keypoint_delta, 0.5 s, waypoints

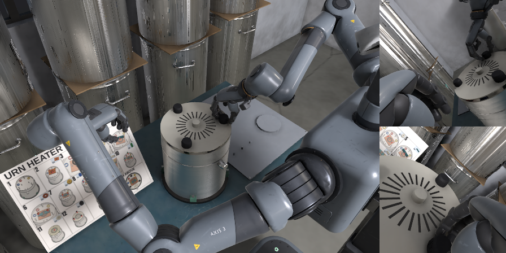R 117 708 755, 1 100 0, -79 1 62, 28, tips 16 25 123, 26 71 124, 6 68 124, -14 43 56. L -196 619 598, 18 94 30, -49 35 -80, 20, tips 17 -29 123, 25 -65 125, 6 -65 124, -14 -66 121. Base. Camera 991, 0 70 71, 100 0 0

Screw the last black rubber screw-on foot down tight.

R499500499514500537482500467t500497499i500502500m500504500r500497506 L500500499498502496502499503t500501500i500500500m500500500r500500500 B500500500
